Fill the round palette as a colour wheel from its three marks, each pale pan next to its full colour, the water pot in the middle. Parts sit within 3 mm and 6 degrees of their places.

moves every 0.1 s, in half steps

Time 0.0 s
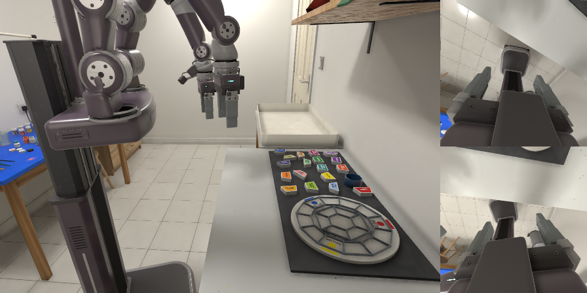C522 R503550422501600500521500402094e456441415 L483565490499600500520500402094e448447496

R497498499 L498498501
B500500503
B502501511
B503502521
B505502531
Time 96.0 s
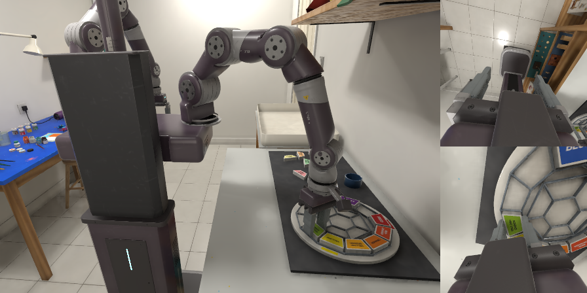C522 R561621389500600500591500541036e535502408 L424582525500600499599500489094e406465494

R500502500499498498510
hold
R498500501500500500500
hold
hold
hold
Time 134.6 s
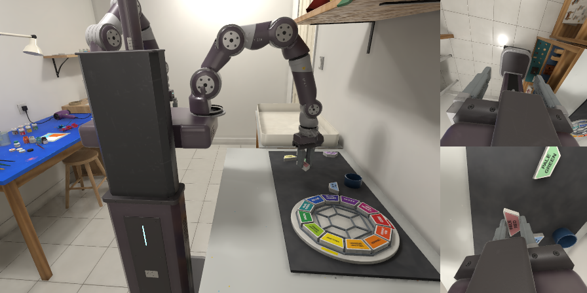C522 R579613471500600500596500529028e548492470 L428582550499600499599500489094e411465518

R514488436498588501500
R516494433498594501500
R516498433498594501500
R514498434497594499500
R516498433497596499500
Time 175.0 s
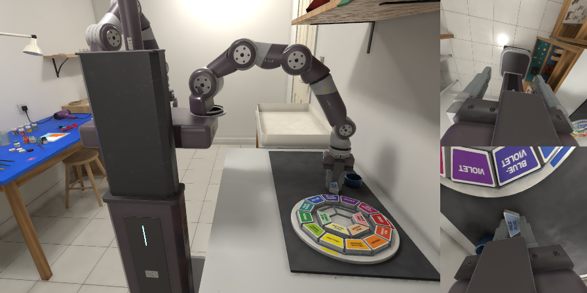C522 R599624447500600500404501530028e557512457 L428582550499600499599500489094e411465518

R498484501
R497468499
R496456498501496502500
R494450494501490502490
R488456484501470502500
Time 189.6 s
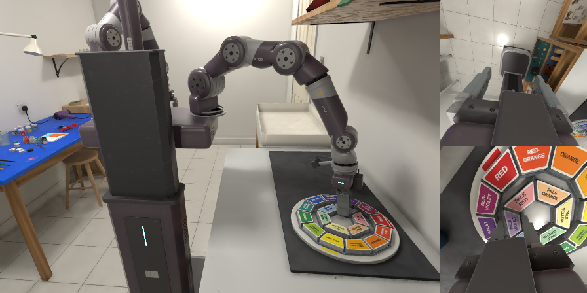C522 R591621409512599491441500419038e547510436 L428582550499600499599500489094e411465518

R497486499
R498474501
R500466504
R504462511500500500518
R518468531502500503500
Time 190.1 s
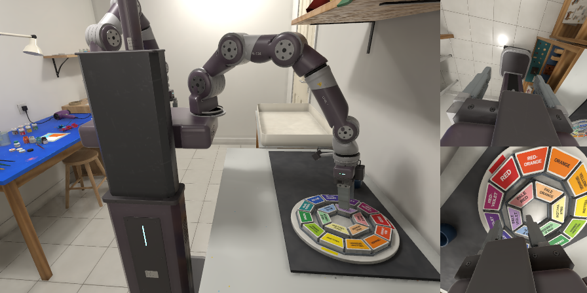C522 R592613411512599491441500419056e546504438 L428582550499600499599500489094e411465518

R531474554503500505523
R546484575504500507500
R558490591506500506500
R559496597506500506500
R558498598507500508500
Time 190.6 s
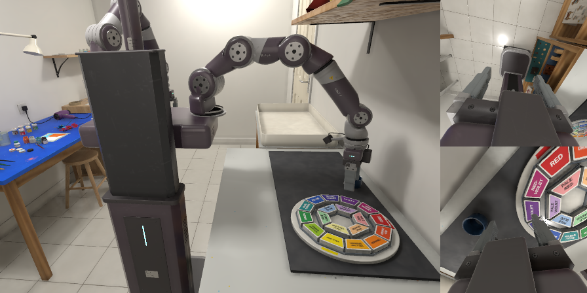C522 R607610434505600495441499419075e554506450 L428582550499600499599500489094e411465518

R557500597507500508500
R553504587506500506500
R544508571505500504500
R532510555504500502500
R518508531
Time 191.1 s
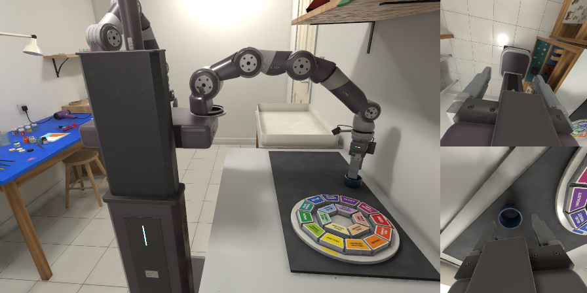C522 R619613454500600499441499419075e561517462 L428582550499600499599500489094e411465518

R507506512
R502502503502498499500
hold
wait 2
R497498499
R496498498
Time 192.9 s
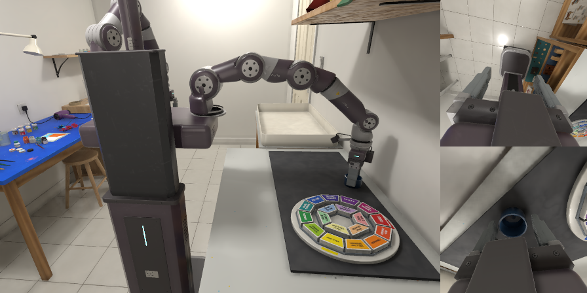C522 R619621454500600500441500419075e562525462 L428582550499600499599500489094e411465518

R497498499
R499498498500500500476
hold
hold
hold
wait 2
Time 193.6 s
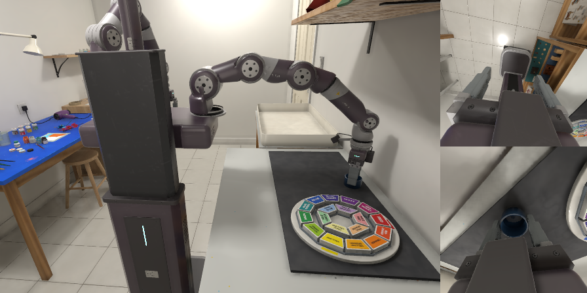C522 R620621454500600500441500419058e563525462 L428582550499600499599500489094e411465518

R496484500500500500490
R496470500
R496456498
R492450491
R480454470
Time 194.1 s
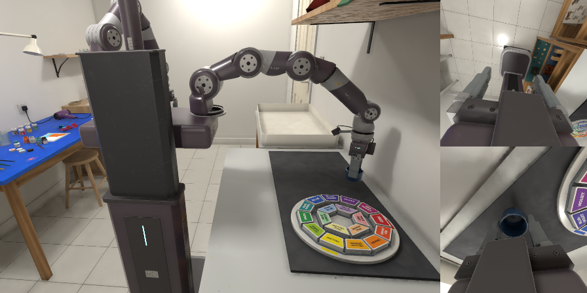C522 R618612452500600500441500419057e561517462 L428582550499600499599500489094e411465518

R464466447
R451478424
R440486410
R436492403
R436496403
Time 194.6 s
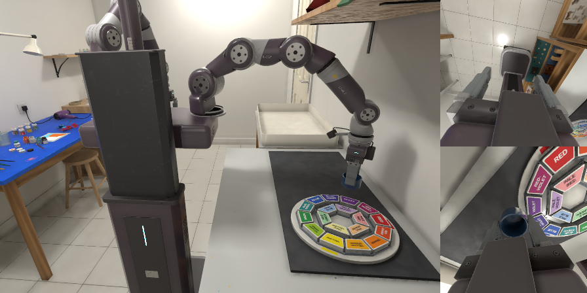C522 R604608430500600501441501419057e554506450 L428582550499600499599500489094e411465518

R436498403
R437498405
R438502406
R442504413
R452508431
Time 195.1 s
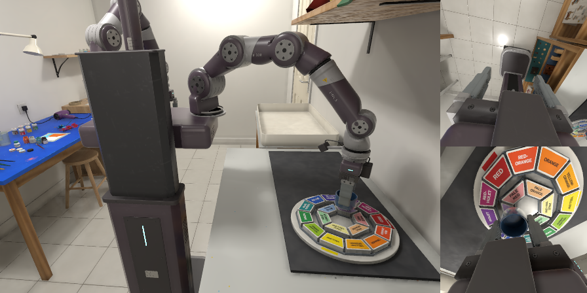C522 R588608405500600501441500419057e546504434 L428582550500600499599500489094e411465518

R465512449
R479510468
R490508487
R495504496
hold
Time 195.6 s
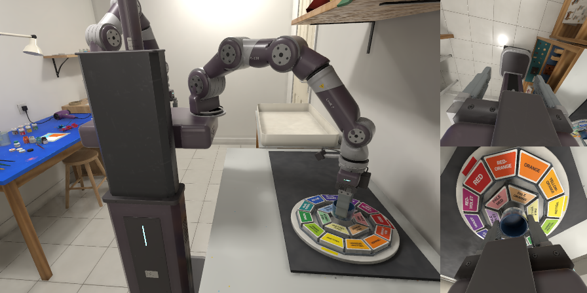C522 R584611399500600500441500419057e543507429 L428582550499600499599500489094e411465518

hold
hold
hold
R499498503
R500498504
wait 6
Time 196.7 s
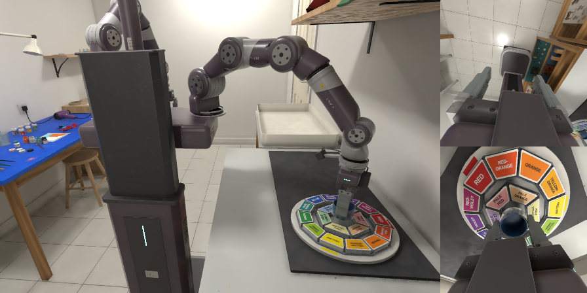C522 R584611399500600500441500419057e544507430 L428582550499600499599500489094e411465518

R498506501
R497516499499500498500
R497520499
R498520501
R498516501
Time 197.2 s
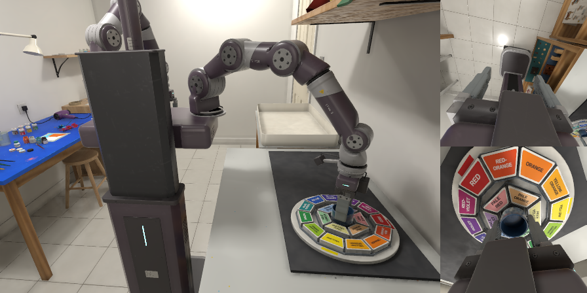C522 R584616399500600500441500419057e544510429 L428582550499600499599500489094e411465518

R498510501
R498504501
R498502501500500500513
hold
hold
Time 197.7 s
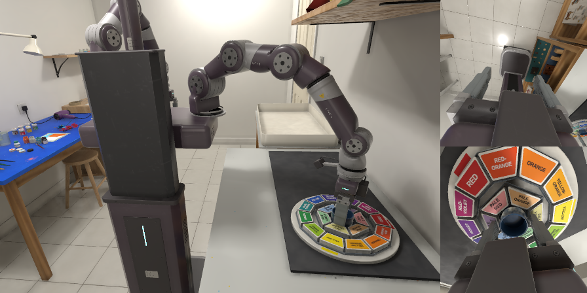C522 R584618399500600500441500419070e545512429 L428582550499600499599500489094e411465518

hold
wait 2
R498492501
R498482501
R498464501502500499500
R497444502502500499503
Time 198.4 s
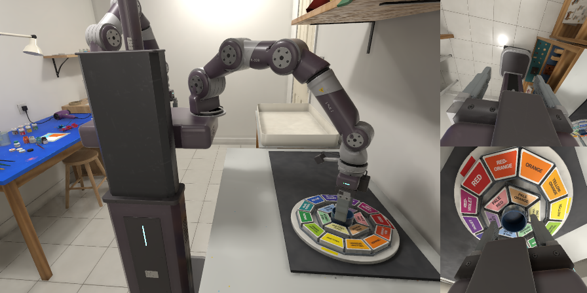C522 R584614399500600500441500419070e544508429 L428582550499600499599500489094e411465518

R489432509
R476426519500500500511
R451426535
R429430553501500502508
R424442556
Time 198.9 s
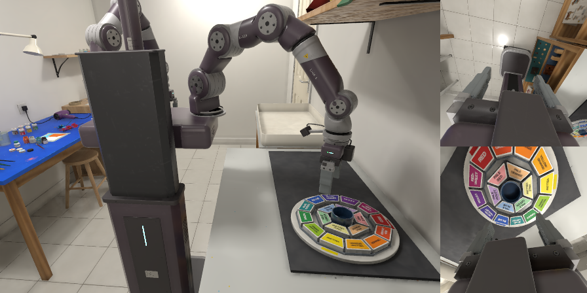C522 R572593408501600500441501419092e535488435 L428582550499600499599501489094e411465518

R431456552
R453476534
R477490516
R490496506
hold
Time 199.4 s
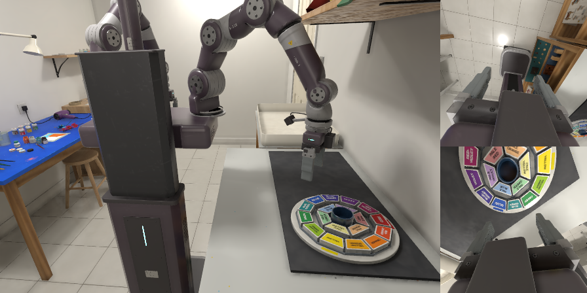C522 R564589414501600500441501419092e528479441 L428582550499600499599501489094e411465518

hold
hold
hold
hold
hold
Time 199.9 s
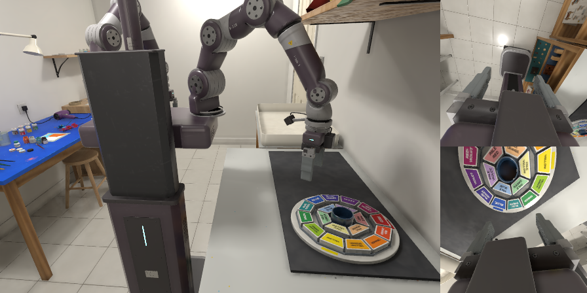C522 R564589414500600501441501419092e528479441 L428582550499600499599500489094e411465518

hold
hold
hold
hold
hold
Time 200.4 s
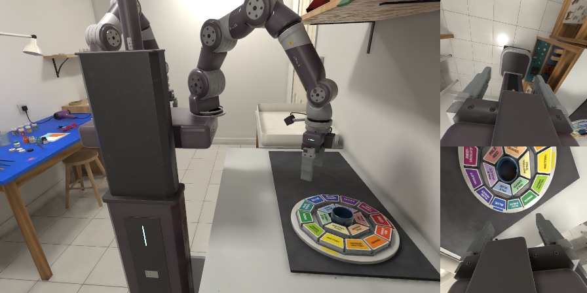C522 R564589414500600501441501419092e528479441 L428582550499600499599500489094e411465518

done
